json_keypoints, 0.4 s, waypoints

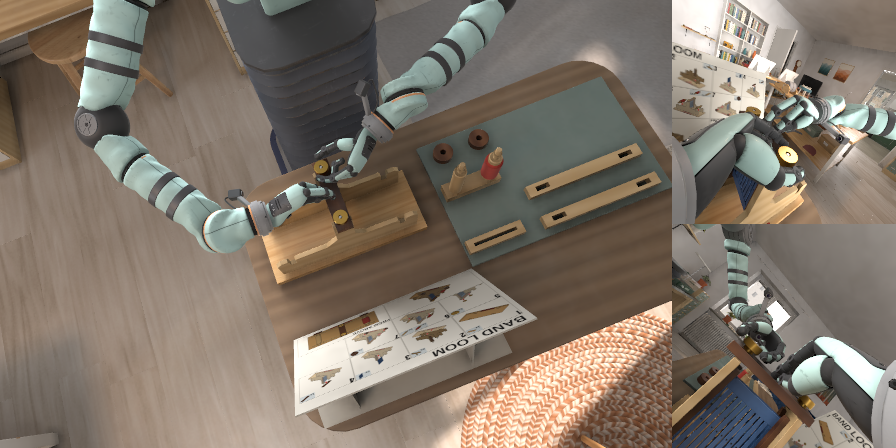R 463 -101 226, 0 72 -69, 0 69 72, 0, tips 10 44 101, 18 45 106, 4 50 109. L 407 -87 234, -28 -90 -34, -96 29 0, 20, tips 14 -18 104, 13 -62 105, 5 -37 57. Base. Camera 822 -116 1117, -32 2 -95, 36 93 -10
{"right": {"points": [462.0, -187.7, 309.3, 462.6, -108.2, 218.8, 462.5, -94.3, 233.2], "thumb": [10.1, 44.5, 100.7], "index": [18.4, 44.5, 106.2], "middle": [3.5, 49.6, 109.3]}, "left": {"points": [440.2, 21.0, 275.7, 388.1, -80.8, 234.4, 425.9, -92.4, 234.3], "thumb": [13.7, -17.5, 103.6], "index": [13.1, -62.2, 104.7], "middle": [5.5, -37.3, 57.1]}, "base": [0.0, 0.0, 0.000]}

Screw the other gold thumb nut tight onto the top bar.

{"right": {"points": [462.3, -186.2, 299.2, 462.5, -108.3, 207.4, 462.5, -94.2, 221.5], "thumb": [12.7, 40.7, 102.0], "index": [16.9, 36.6, 104.0], "middle": [3.4, 37.3, 104.5]}, "left": {"points": [408.5, 27.2, 275.0, 387.2, -85.4, 233.7, 428.6, -85.6, 233.6], "thumb": [12.7, -15.5, 104.6], "index": [13.1, -62.2, 105.7], "middle": [5.5, -36.3, 62.3]}, "base": [-0.2, -0.2, -0.001]}
